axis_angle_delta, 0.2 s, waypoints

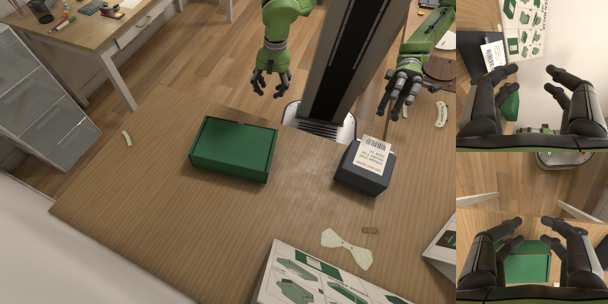R 430 -271 923, -1 0 -100, 0 100 0, 30, tips 18 -23 146, 18 23 147, -18 23 146, -18 -23 146. L 464 65 969, 97 -25 0, 0 0 100, 45, tips 18 30 147, 18 -31 147, -18 -30 147, -18 31 147. Base. Camera 992 -200 1463, -48 -20 -85, -30 95 -6

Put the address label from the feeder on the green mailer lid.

right position: -0.1 0.1 0.1; rotation: -0.70 -0.67 0.25 0.1; thumb: 0.0 0.0 0.0; index: 0.0 0.0 0.0; middle: 0.0 0.0 0.0; ring: 0.0 0.0 0.0
left position: -0.1 0.1 0.0; rotation: -0.68 -0.65 0.36 0.1; gripper: 4.5; thumb: 0.0 0.0 0.0; index: 0.0 0.0 0.0; middle: 0.0 0.0 0.0; ring: 0.0 0.0 0.0
base: 0.0 0.0 0.0
